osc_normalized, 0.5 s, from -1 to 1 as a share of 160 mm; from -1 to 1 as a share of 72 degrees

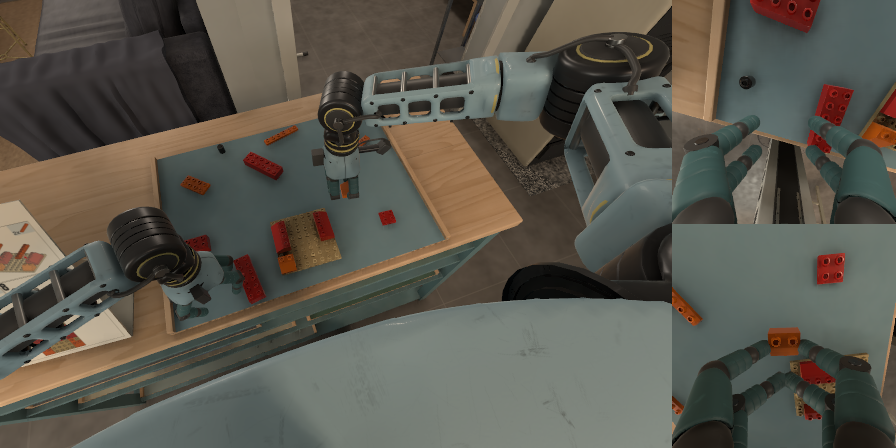R 454 -148 906, 0 0 -100, -99 15 0, 25, tips 18 -20 130, 19 21 131, -19 6 125, -19 -4 125. L 318 143 896, 0 0 -100, 31 -95 0, 49, tips 18 33 131, 19 -33 131, -19 -33 131, -19 33 131. Base. Head -19 63. Camera 114 -20 1445, 43 -15 -89, -33 -95 0

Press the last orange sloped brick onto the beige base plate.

[-0.311, 0.141, 0.000, 0.001, 0.004, 0.541, 0.83, 0.000, 0.000, 0.000, 0.000, 0.000, 0.000, 0.000, 0.000, 0.000, 0.000, 0.000, 0.000, 0.000, 0.000, 0.000, 0.000, 0.000, 0.000, 0.11, 0.000, 0.000, 0.000, 0.000, 0.000, 0.000, 0.000, 0.000, 0.000, 0.000, 0.000, 0.000, 0.000, 0.000, 0.000, 0.000, 0.000]
